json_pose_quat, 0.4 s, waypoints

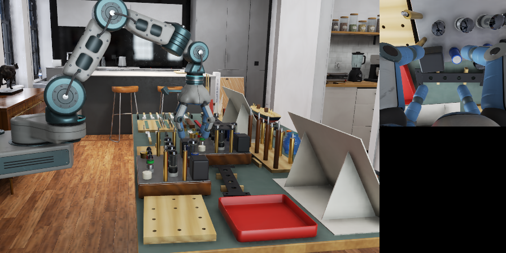R 519 -237 209, -1 0 -100, 96 27 -1, 88, tips 0 -53 158, 53 0 158, 0 53 158, -53 0 157. Base. Camera -113 -1197 470, 53 82 -21, 84 -54 2
{"arm": {"position": [0.519, -0.237, 0.209], "rotation": [0.004, -0.603, -0.798, 0.002], "gripper": 0.088, "thumb": [0.000, -0.053, 0.158], "index": [0.053, 0.000, 0.158], "middle": [0.000, 0.053, 0.158], "ring": [-0.053, 0.000, 0.157]}, "base": [0.000, 0.000, 0.000]}

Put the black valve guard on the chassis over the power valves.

{"arm": {"position": [0.630, -0.264, 0.167], "rotation": [-0.001, -0.603, -0.798, 0.002], "thumb": [0.000, -0.054, 0.158], "index": [0.053, 0.000, 0.157], "middle": [0.000, 0.053, 0.157], "ring": [-0.054, 0.000, 0.157]}}
